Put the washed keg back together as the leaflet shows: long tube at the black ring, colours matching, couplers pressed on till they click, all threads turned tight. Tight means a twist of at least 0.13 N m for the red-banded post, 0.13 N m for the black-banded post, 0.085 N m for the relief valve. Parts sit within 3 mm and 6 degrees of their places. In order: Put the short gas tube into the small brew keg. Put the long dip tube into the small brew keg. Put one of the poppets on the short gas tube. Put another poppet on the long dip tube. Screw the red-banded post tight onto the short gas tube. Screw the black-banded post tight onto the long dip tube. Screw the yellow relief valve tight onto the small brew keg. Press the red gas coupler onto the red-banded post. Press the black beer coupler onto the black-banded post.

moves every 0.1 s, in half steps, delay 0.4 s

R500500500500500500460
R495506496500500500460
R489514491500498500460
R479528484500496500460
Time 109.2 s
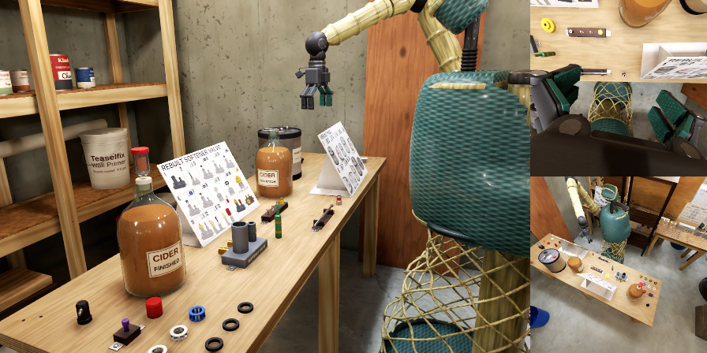C516 R549541637499600500564500577112e655442676

R466542478500494500462
R454556471500492500500
R446566465500490500500e421526484
R441572460500490500500e415534484
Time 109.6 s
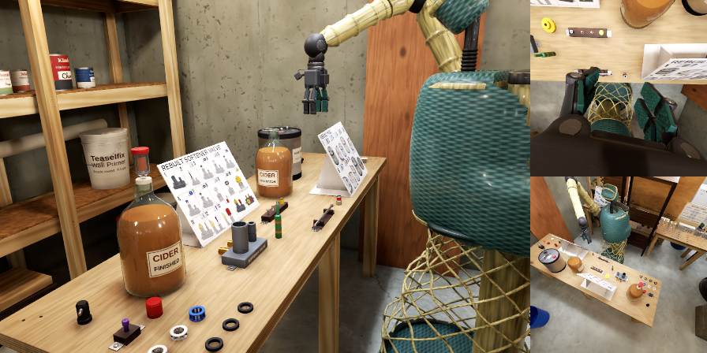C516 R547543635500600500563500578065e653443675

R442576459499490502500e413536479
R440576458499490502500e416538478
R439574460501490503500e417542476
R439576460501490503500
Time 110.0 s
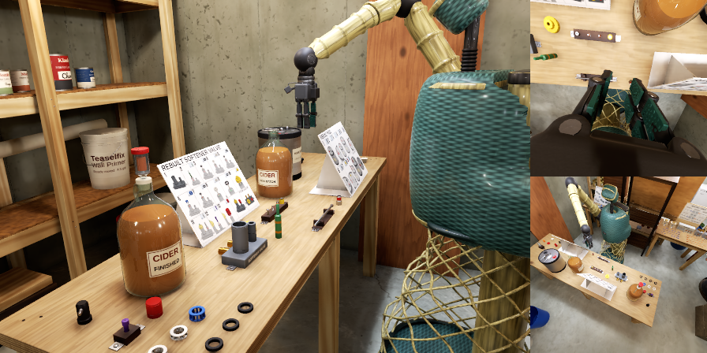C516 R538554629500600500559500581032e639447672

R439576460499490502500
R442574459500490500500
R441576460499490502500e425558473
R441578460499490502500e428562474
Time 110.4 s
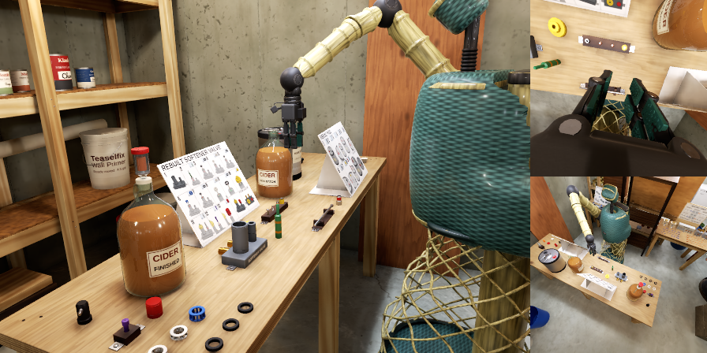C516 R523573619500600500552500586032e619456667

R443578461499488502500e430564471
R445580462501488503500e435566469
R448582464501490503500e440568469
R458578472499492502500e448562474
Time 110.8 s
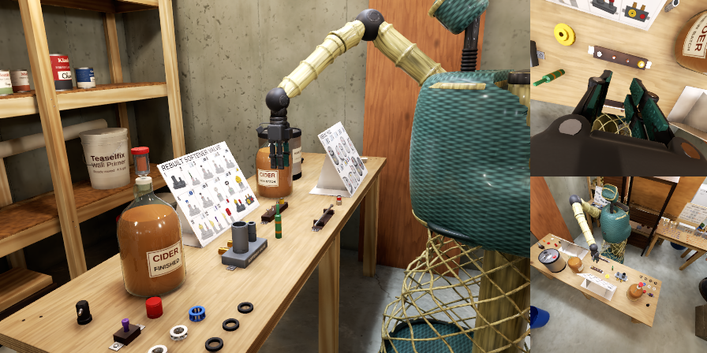C516 R510591610501600500545500589032e601468660

R471570482499492502500e460552482
R486556492e475540493
R495538496e486530507
R498520499e493516510
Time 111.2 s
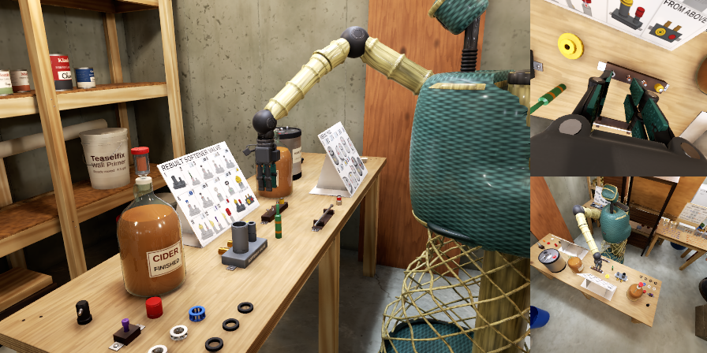C516 R498609602501600500537500593032e586483653

Re498506505
hold
hold
hold
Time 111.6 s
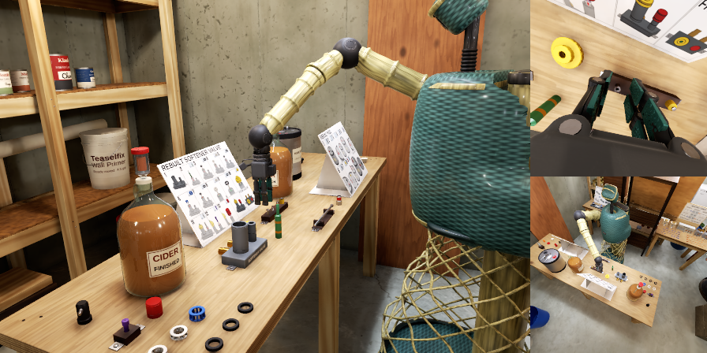C516 R495619600500600500535500594032e580493651

hold
R501510503
R503522503
R501526503
R499520502
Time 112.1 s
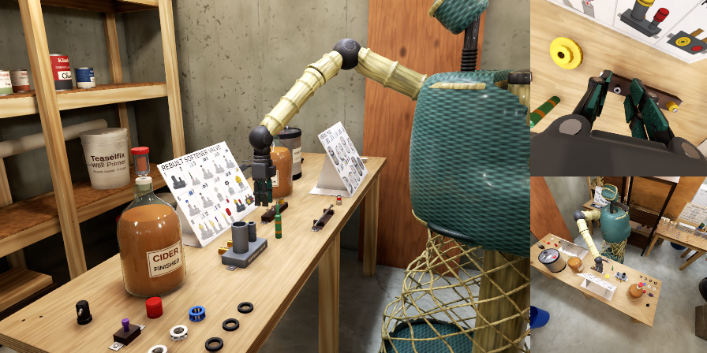C516 R495620600500600500535500594032e579494652

R500514500e496516509
R501510498e497518516
R500508500e497516516
Re497514516
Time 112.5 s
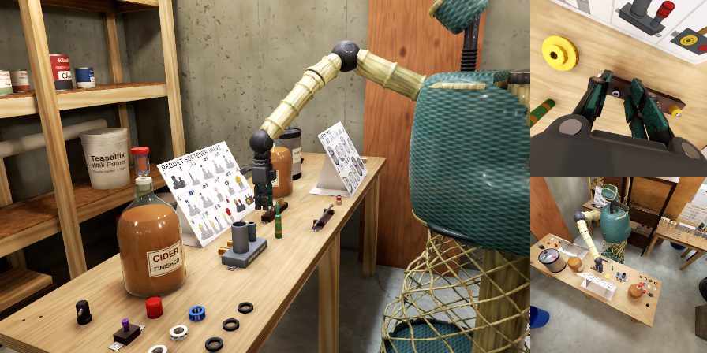C516 R495624601500600500535500594032e578496652

R501502498
R502502501500498500500
R500500500
R500498500500500500477
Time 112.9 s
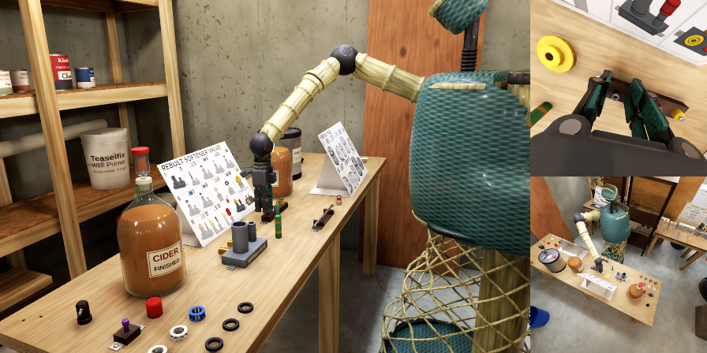C516 R495626601500600500535500594032e577499654

hold
hold
hold
hold
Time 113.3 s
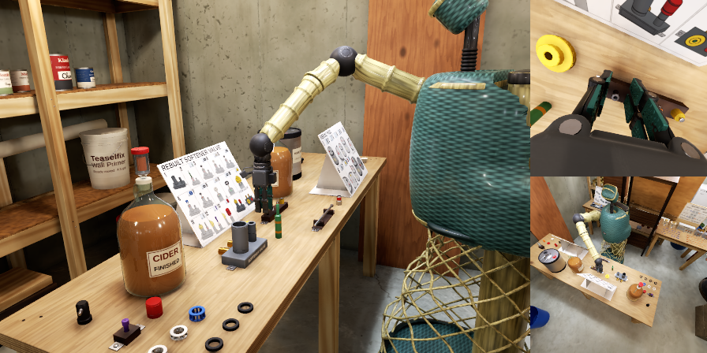C516 R495627601500600500534500594032e577500656

hold
R501498498500500500496
R501490498
R500478500
R500464500
R500460500
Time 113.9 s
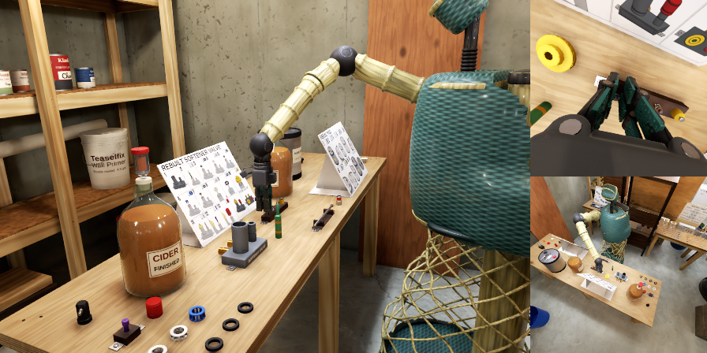C516 R495627601500600500534500594013e577500656

R500474500
hold
R500500500
hold
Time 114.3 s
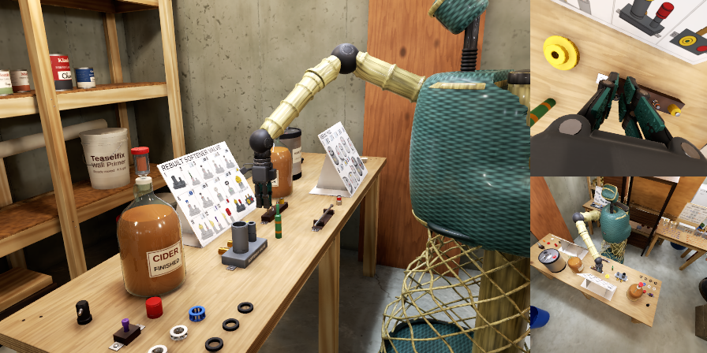C516 R495622601500600500534500594012e579497656

R500496500e501504507
R500488500
R500476504
R502456514
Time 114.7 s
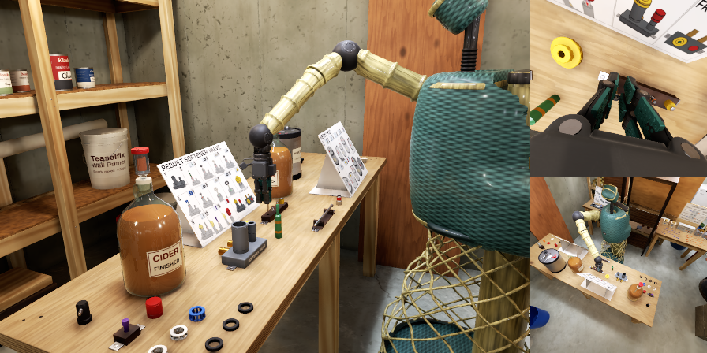C516 R495619601500600500534500594012e580495656

R503440528
R505428544e534466533
R505420557e540464542
R504416563e542464543
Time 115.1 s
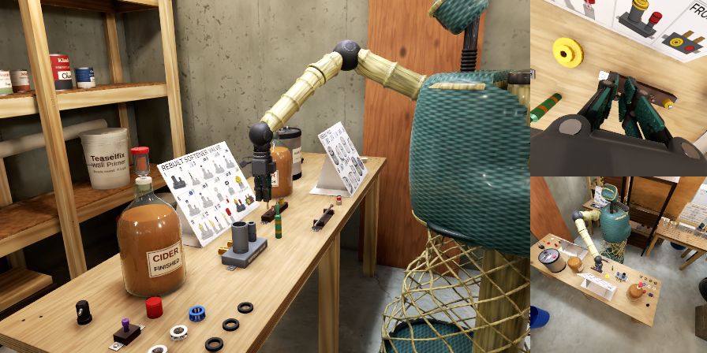C516 R495617601500600500534500594012e581494657

R505418566501500498500e543468541
R505420566503500499500e543470537
R505420568e544470535
R505420568e542474534
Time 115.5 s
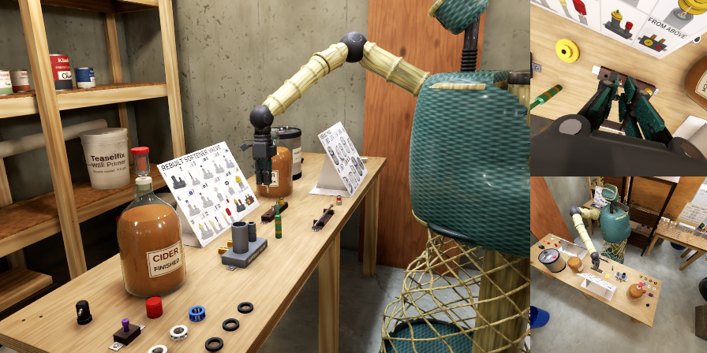C516 R496601610500600500534500594012e588486664

R505420568e541476531
R506422569e540478529
R506422569e538480528
R506422570e535482524
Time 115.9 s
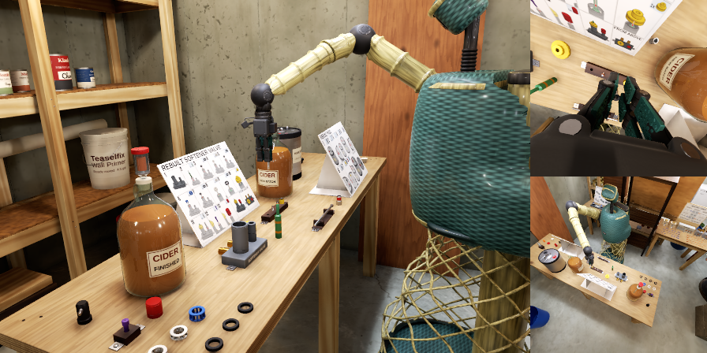C516 R497584623500600501534499594012e598479672

R505424572e534484522
R506430575503500499500e531488523
R506436579
R507444587
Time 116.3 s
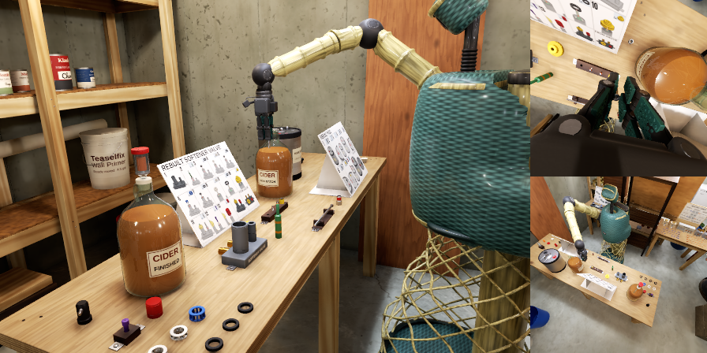C516 R499564641500600501534499594012e608474680

R507454593
R509468598e522510534
R509480603e520516538
R508492604e517518536
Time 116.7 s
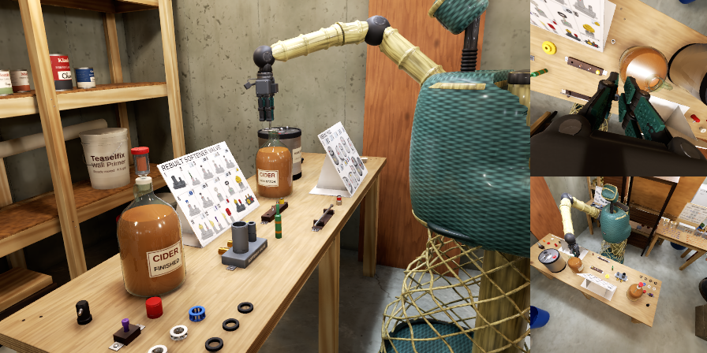C516 R500548658500600501534499594012e615471685

R509502603503500499500e514520533
R510512601e511524534
R507520602e509526533
R509524603e508528532
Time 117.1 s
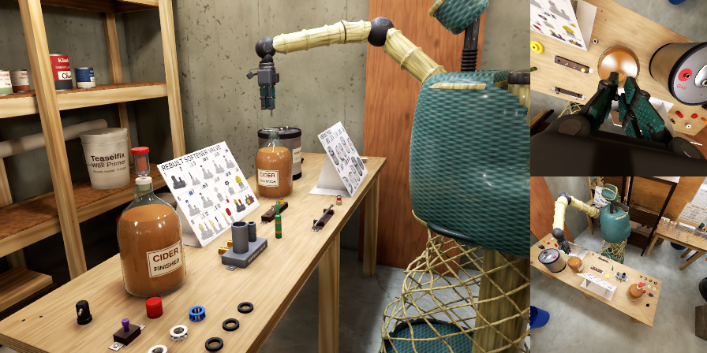C516 R502541680500600501534499594012e621473693

R508526600e506532531
R509532596e504534530
R509536592e503532528
R507542573e500532524
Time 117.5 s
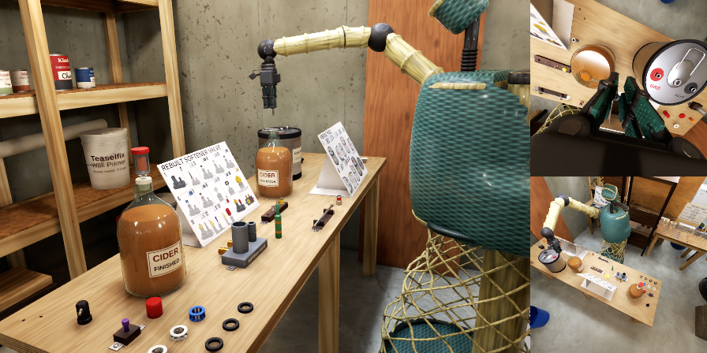C516 R504543703501600502534498594012e624478700

R503544552e498528519
R501540527e499520513
R501528507e501510507
R501514498e501504503
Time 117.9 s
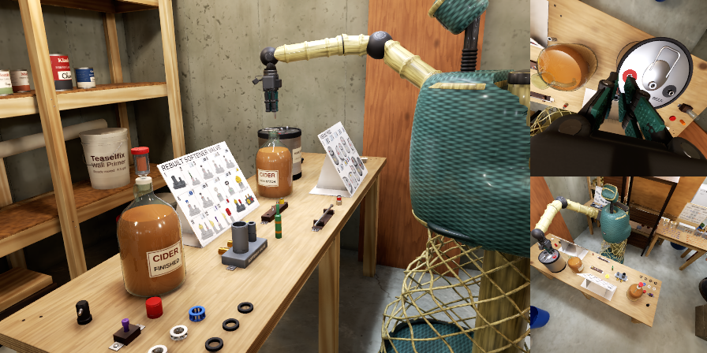C516 R506550725501600502534498594012e624486707

Re499500502
hold
hold
R503514497503500499500
